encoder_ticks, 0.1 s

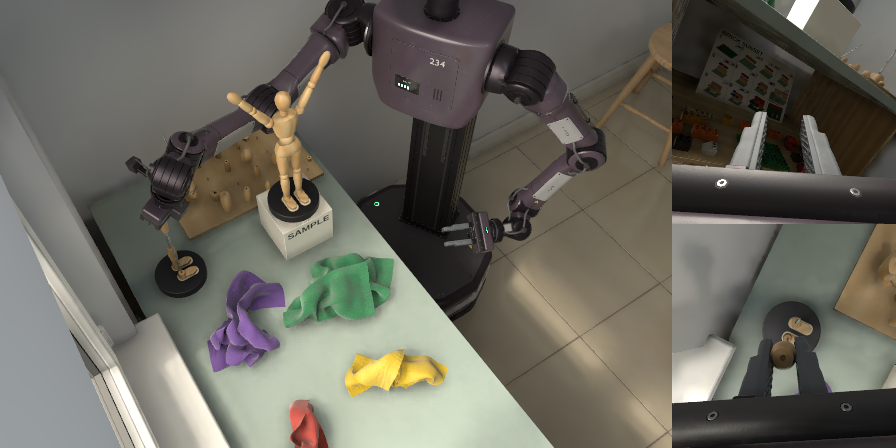R joints 71 13 -8 44 -25 -113 -77, 691 -367 1005, 0 -38 -93, -100 -1 0, 18. L joints -22 39 -65 66 56 66 -109, 192 149 633, 64 -76 12, -72 -54 43, 30. Torso joints 654. Base. Camera 1274 391 2207, -51 -28 -82, -46 89 -2
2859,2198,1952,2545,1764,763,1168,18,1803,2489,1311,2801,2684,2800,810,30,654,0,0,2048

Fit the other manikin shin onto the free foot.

2848,2200,1953,2551,1763,769,1171,10,1803,2488,1311,2801,2684,2800,810,30,654,0,0,2048
